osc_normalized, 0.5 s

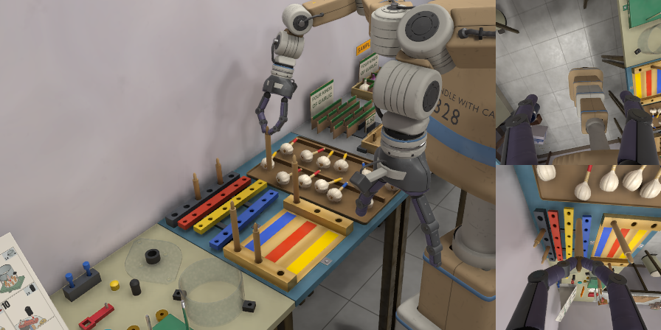R 150 -603 218, 45 12 -89, -28 96 -1, 3, tips 0 -9 146, 0 11 146. L 399 92 429, 0 0 -100, 0 -100 0, 126, tips 0 75 146, 0 -74 147. Base. Camera 917 537 994, -43 -72 -54, -82 56 -8

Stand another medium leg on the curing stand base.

[-0.177, 0.734, -0.050, -0.002, 0.000, 0.770, 1.00, 0.000, 0.000, 0.000, 0.000, 0.000, 0.000, 0.000, 0.000, 0.000, 0.000, 0.000, 0.000, -1.00, 0.000, 0.000, 0.000, 0.000, 0.000, 0.000, 0.000, 0.000, 0.000]
